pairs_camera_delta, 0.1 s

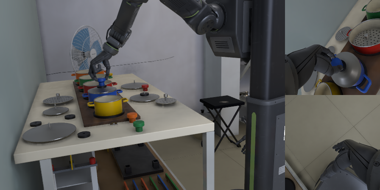R 576 310 1692, -72 69 2, 57 57 59, 81, tips 13 -10 103, 18 89 104, 3 90 105, -11 90 102, -24 88 86. L -171 -69 1176, 6 97 23, 100 -4 -8, 25, tips 25 -20 104, 20 -60 106, 3 -55 104, -8 -36 47, -18 -35 43. Base. Camera 1177, -6 -97 -24

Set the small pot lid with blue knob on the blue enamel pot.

R: position x=+0 y=+0 z=+0 index index_x=+0 index_y=+0 index_z=+0 ring ring_x=+0 ring_y=+0 ring_z=+0 | L: position x=+0 y=+1 z=+0 rotation rx=-0.1 ry=-1.2 rz=-0.4 grip=+1 thumb thumb_x=+0 thumb_y=+1 thumb_z=+0 index index_x=+0 index_y=-1 index_z=+0 middle middle_x=+0 middle_y=-1 middle_z=+0 ring ring_x=+0 ring_y=+1 ring_z=+0 little little_x=+0 little_y=+1 little_z=+1 | base forward=+0 left=+0 turn_left=+0.0
